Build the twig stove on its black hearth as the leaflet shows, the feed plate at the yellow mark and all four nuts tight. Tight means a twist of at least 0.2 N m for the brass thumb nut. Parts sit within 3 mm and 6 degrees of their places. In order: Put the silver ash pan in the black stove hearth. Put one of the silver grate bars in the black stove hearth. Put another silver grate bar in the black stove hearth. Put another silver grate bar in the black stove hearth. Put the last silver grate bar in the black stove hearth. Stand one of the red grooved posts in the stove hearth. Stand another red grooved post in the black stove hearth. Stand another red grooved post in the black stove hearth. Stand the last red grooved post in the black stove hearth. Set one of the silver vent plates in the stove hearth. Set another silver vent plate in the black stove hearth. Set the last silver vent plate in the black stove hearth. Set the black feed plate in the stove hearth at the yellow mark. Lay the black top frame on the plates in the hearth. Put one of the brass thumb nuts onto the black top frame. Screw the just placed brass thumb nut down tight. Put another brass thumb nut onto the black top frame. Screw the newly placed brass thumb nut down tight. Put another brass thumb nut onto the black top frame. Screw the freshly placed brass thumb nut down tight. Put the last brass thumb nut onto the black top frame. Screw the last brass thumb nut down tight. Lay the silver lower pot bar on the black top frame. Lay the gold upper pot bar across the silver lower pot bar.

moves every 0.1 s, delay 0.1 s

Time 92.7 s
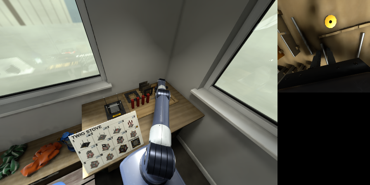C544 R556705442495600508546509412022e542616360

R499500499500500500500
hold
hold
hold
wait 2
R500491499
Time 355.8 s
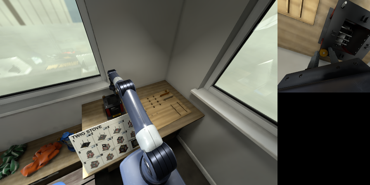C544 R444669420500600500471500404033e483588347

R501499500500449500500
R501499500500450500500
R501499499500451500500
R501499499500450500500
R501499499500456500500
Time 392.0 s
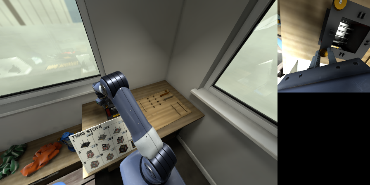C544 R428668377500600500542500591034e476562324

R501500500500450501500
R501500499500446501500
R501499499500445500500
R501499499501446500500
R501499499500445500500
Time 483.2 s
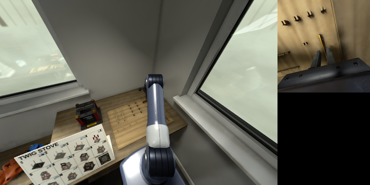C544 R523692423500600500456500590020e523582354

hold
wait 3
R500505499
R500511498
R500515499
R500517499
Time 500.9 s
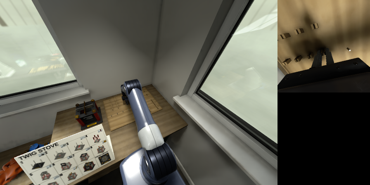C544 R468703414500600500544500410015e492590352

hold
hold
R500496499
R500488499
R501475499
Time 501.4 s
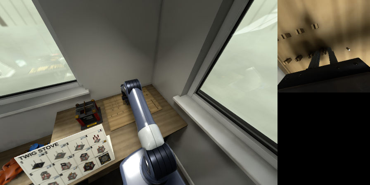C544 R468701414500600500544499410029e492589351

R502461498
R503452494
R505449488
R508450483500500500540
R511452478500500500540
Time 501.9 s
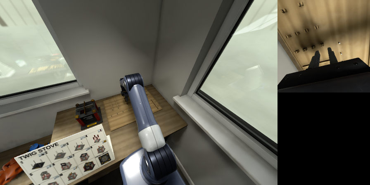C544 R469679410500600500544500410029e495570343

R512455475500500500540
R512459475499500500540
R510466479499500500532
R507476486
R504488492
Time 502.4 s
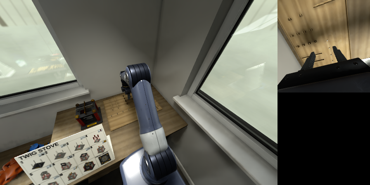C544 R475657399500600500544500410070e501553330

R502496497
hold
hold
R500499499
hold
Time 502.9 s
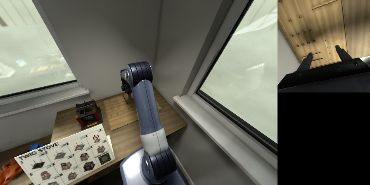C544 R475655398500600500544500410080e501553329

hold
hold
hold
hold
R501500500
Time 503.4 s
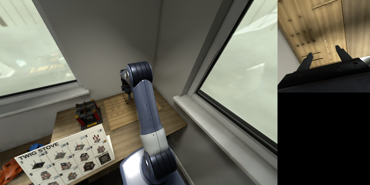C544 R475655398500600500544500410080e501553329

hold
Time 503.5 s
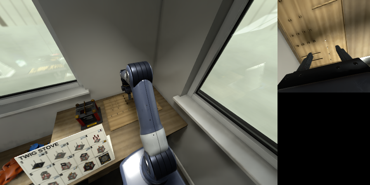C544 R475655398500600500544500410080e501553329

R501500499
hold
hold
hold
hold
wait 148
done
